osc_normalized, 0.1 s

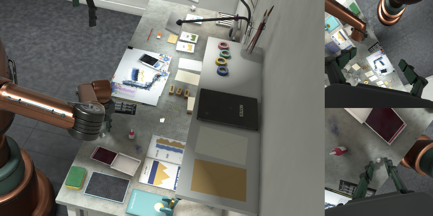R 494 -255 51, 0 0 -100, -100 0 0, 36. L 502 -95 569, 0 0 -100, 0 100 0, 138. Camera 37 -1219 1355, 44 53 -73, 83 -54 11

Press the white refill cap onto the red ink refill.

[0.000, 0.002, -0.039, 0.000, 0.000, 0.000, 0.47, 0.000, 0.000, 0.000, 0.000, 0.000, 0.000, -1.00]
